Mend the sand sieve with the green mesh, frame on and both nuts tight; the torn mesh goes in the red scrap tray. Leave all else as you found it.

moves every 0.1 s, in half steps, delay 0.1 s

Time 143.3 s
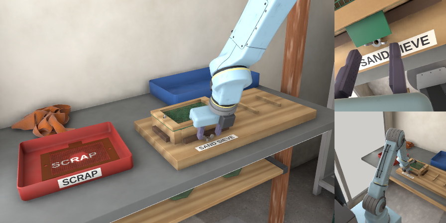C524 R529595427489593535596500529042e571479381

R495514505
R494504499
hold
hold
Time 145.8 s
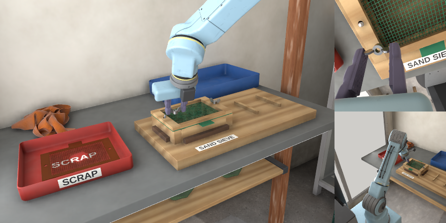C524 R504578436490593535596500528032e568484386

R482500511
hold
hold
hold
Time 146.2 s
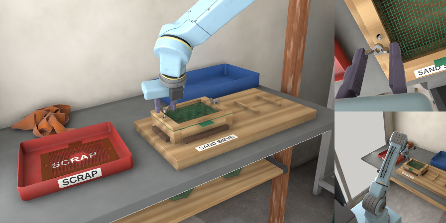C524 R499579439489593536596500528032e565488388

R497506509
R497512517
R497514515
R499510506
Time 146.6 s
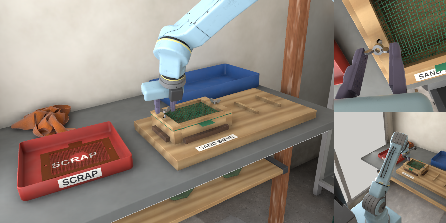C524 R499580441490593536596500528032e565489389

R500508500
R500508500
R500506500
R500506500
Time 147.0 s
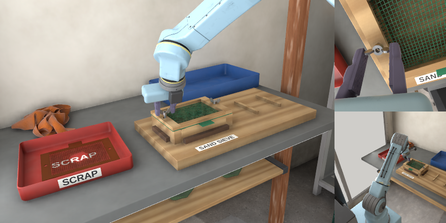C524 R499582442490593536596500528032e564491390

R500508500
R500508500
hold
hold
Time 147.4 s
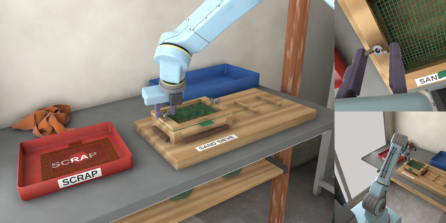C524 R499583442490593536596500528033e564491390

R500500500500500500511
hold
hold
hold
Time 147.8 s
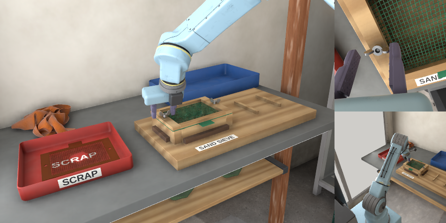C524 R499583442490593536596500528044e564491390

hold
R502498500498506500500
R506496499496514499500
R508496497487536498500
R504496491482560499500
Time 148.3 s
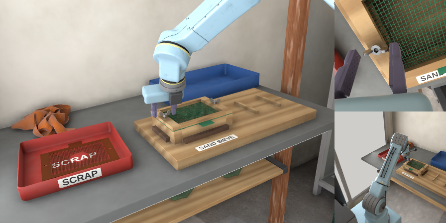C524 R500583442493594534598500520044e563491390

R500496488476578500500
R496498487472584503500
R494500489473584509500
R490500492476584513500
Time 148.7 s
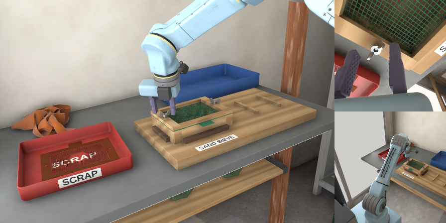C524 R499582439506599515593501462044e559496391

R489500498480572512500
R490502502486556511500
R494500501491532508500
R498498500
